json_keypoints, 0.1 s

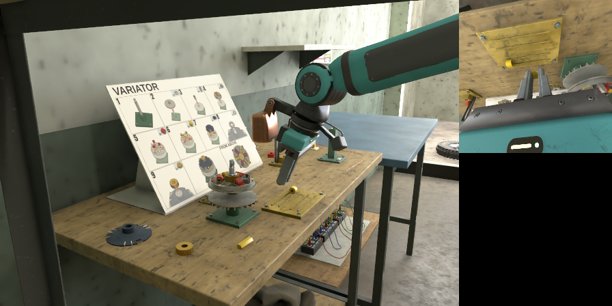R 469 -253 67, 32 -13 -94, 34 94 -2, 12. Camera 455 563 344, 16 -95 -26, -99 -16 -2
{"arm": {"points": [430.0, -237.3, 178.9, 463.4, -268.7, 66.8, 474.3, -238.2, 66.2]}}

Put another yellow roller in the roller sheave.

{"arm": {"points": [469.0, -219.6, 222.4, 493.0, -243.3, 106.2, 498.2, -213.4, 105.1]}}
